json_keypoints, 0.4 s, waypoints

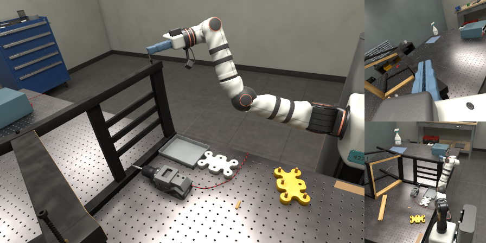R 248 -706 375, 78 -62 -11, -63 -77 -14, 3. Camera 876 -182 627, -68 -47 -56, -51 86 -10
{"arm": {"points": [154.3, -632.2, 388.0, 255.0, -697.6, 376.9, 240.7, -715.1, 373.7]}}

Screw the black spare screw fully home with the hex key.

{"arm": {"points": [133.1, -660.6, 367.9, 246.9, -699.4, 375.3, 239.1, -717.6, 372.2]}}
